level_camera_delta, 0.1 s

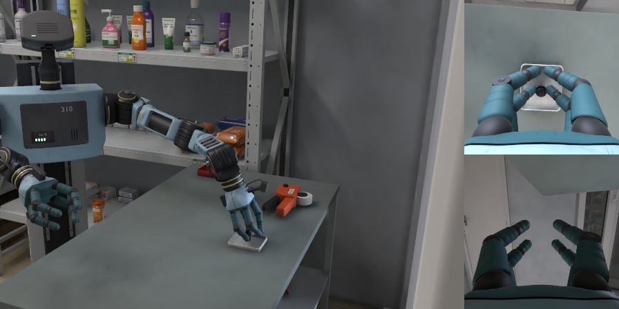R -352 442 989, 76 34 -56, 59 0 80, 33, tips 18 -25 131, 19 25 131, -19 25 131, -19 -25 131. L 72 579 1210, 40 91 -13, -31 0 -95, 3, tips 19 11 129, 19 -8 129, -19 -16 131, -19 15 131. Base. Camera 1436, 1 29 96, 100 -2 0

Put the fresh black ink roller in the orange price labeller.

R500500500500500500501t500499500i500500500m500500500r500500500 L503467507500498500509t500503502i500495502m500503500r500499500 B500500500
